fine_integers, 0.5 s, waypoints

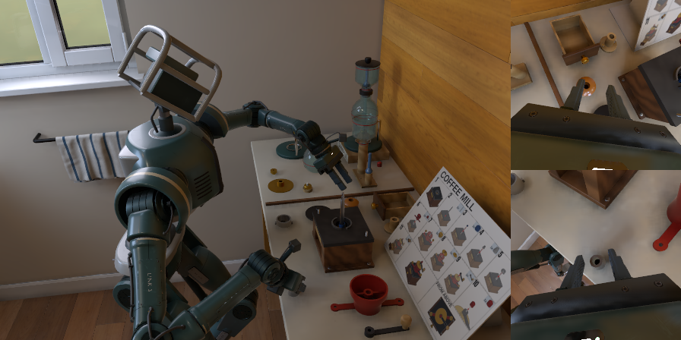R 377 -147 33, 27 56 -78, 90 -43 0, 45. L 511 255 113, 59 -24 -77, -37 -93 1, 40. Base. Camera 485 -1078 933, -17 85 -50, 98 17 -6
37664,-14712,3274,-22609,-14255,-7889,4455,51095,25481,11263,27873,-5263,9999,4031,0,0,0

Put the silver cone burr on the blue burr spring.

37659,-14706,3289,-22627,-14170,-7946,1174,51095,25483,11262,27835,-5363,10013,4031,-10,-15,-1
